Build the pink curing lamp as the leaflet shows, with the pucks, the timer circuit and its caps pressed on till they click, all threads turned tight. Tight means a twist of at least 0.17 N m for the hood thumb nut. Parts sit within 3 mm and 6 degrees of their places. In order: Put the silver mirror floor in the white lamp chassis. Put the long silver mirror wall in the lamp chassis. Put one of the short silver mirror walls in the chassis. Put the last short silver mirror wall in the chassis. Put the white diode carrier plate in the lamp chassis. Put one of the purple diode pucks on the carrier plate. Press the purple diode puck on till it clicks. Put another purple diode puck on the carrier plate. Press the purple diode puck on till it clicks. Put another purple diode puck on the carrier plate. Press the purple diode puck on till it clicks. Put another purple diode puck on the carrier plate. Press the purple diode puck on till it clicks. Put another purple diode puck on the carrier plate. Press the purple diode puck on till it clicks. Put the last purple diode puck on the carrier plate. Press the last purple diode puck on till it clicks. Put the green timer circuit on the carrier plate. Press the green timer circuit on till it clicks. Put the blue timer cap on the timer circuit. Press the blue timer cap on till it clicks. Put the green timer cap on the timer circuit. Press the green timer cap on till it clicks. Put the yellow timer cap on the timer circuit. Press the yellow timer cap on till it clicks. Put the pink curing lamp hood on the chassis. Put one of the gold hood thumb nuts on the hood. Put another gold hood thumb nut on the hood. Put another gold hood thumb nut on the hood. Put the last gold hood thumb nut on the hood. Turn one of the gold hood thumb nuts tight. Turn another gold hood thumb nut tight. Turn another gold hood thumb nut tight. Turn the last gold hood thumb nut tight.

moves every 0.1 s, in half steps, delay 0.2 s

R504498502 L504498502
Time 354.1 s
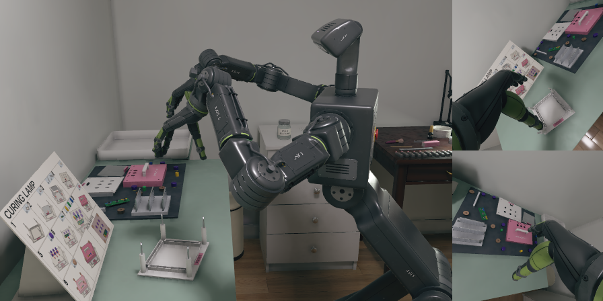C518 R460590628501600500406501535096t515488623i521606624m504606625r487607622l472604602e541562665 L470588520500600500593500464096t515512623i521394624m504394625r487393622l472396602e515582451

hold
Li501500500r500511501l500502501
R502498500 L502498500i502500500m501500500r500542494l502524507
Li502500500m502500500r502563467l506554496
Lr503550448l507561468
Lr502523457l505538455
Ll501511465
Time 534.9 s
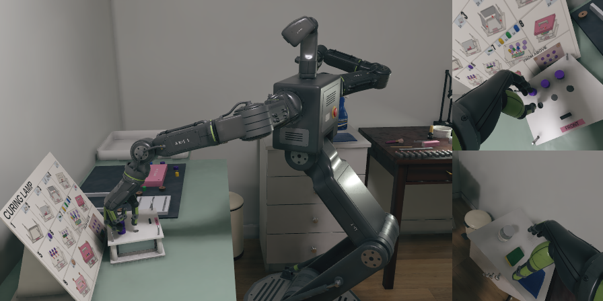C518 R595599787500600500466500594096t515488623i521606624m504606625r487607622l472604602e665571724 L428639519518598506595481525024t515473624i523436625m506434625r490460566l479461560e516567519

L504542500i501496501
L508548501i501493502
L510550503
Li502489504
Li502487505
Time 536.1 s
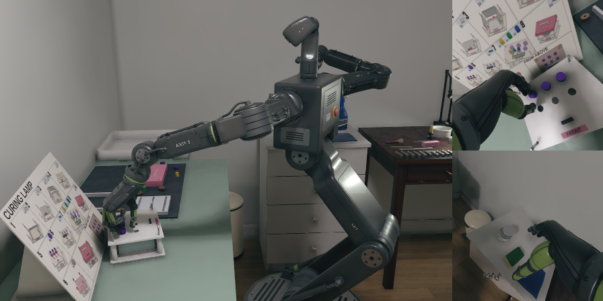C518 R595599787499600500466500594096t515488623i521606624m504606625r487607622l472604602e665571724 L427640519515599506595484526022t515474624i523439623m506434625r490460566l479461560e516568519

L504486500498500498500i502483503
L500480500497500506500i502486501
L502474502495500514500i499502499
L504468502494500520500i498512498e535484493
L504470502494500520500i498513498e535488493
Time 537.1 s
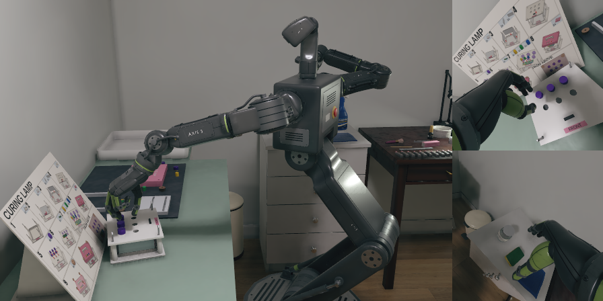C518 R595599787500600500466500594096t515488623i521606624m504606625r487607622l472604602e665572724 L428630519500600501597500526026t515474624i524432626m506434625r490460566l479461560e526562517

hold
L500498502
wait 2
L502498502500490500500t500504500i500497499m500495500
L506498501500478500500
L510500499500468500500i500497500
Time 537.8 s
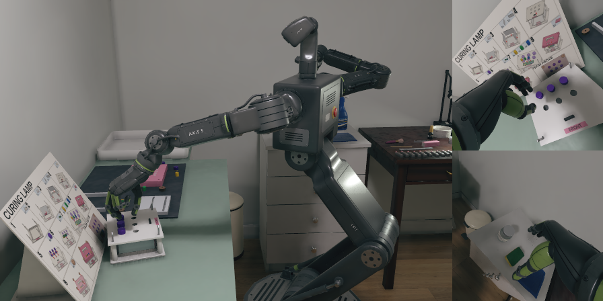C518 R595599787500600500466500594096t515488623i521606624m504606625r487607622l472604602e665572724 L429630519500600501596500529027t515474624i524432626m506433625r490460566l479461560e526562517

L512500497500462500500
L514500497500454500500
L516500497500448500500
L516500497500448500500
L514498495500452500500
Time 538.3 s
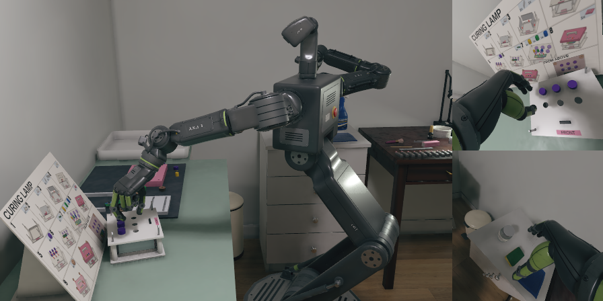C518 R595599787500600500466500594096t515488623i521606624m504606625r487607622l472604602e665572724 L433630518499600501578500563034t515478624i524429626m506429625r490460566l479461560e525561518

L512498497500458498500
L510500499500466498500
L508500499500474500500
L506500499498482500500
hold
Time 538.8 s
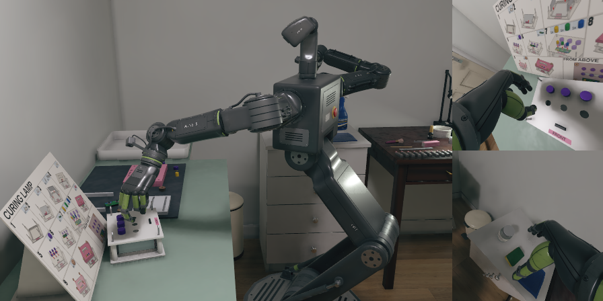C518 R595599787500600500466500594096t515488623i521606624m504606625r487607622l472604602e665572724 L436630517499600501550500587034t515478624i524429626m506429625r490460566l479461560e522562518

L498498502500498498500
L498498502
L498500502500500500500
hold
B500500499
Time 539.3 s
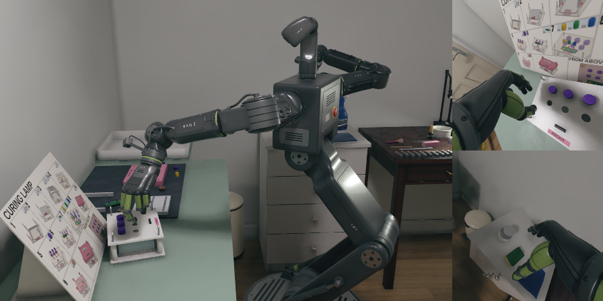C518 R595599787500600500466500594096t515488623i521606624m504606625r487607622l472604602e665572724 L437630517500600500546500589034t515478624i524429626m506429625r490460566l479461560e521562518

L500498502 B501500493
B502501480
B502502465
B503503452
B504504442
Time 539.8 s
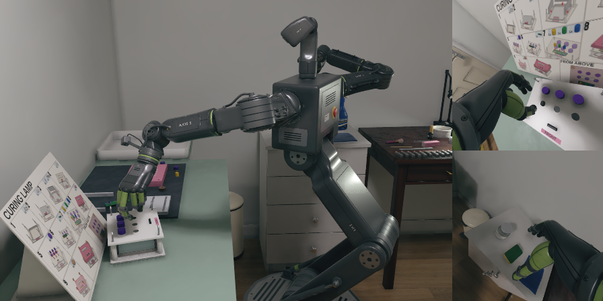C518 R603599786500600500471500596096t515488623i521606624m504606625r487607622l472604602e669571719 L429630525500600500552500586034t515478624i524429626m506429625r490460566l479461560e513562522

B505504435
B506504430
B506504428
B505504430
B505503435
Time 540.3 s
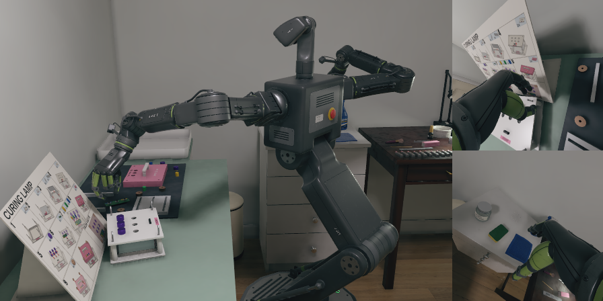C518 R635599774500600500496500600096t515488623i521606624m504606625r487607622l472604602e683571693 L402630565500600501571500570034t515478624i524429626m506429625r490460566l479461560e483562541

B505503442
B504503452
B502502464
B501501478
B501501491
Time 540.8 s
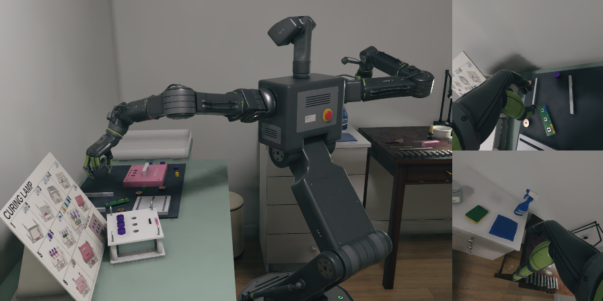C518 R659599759500600500517500599096t515488623i521606624m504606625r487607622l472604602e689572670 L388630601500600500584500554034t515478624i524429626m506429625r490460566l479461560e463562561

hold
hold
hold
hold
L470500499
